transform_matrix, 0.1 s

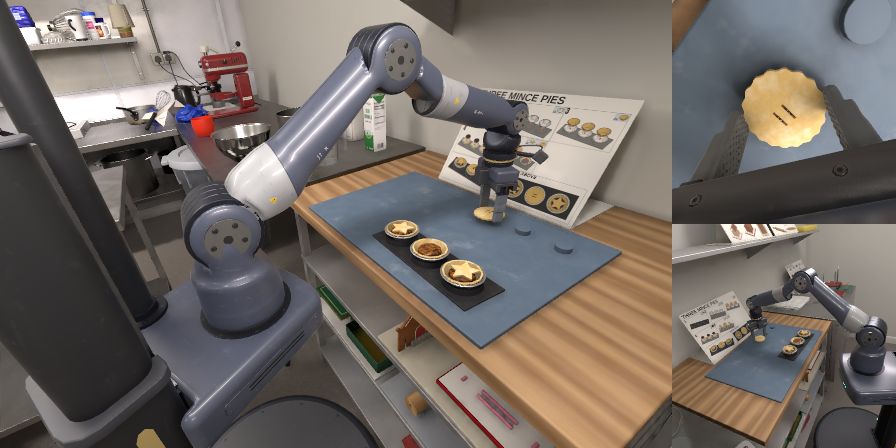R 599 -292 37, 0 0 -100, -80 -60 0, 65. Base. Camera -183 -424 437, 68 54 -49, 58 -81 -9
matrix: 0.602 -0.799 -0.004 0.599 -0.799 -0.602 -0.001 -0.292 -0.002 0.004 -1.000 0.037; gripper: 0.065
base: 0.000 0.000 0.000

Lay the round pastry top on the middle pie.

matrix: 0.601 -0.799 -0.003 0.599 -0.799 -0.601 -0.001 -0.292 -0.001 0.003 -1.000 0.042
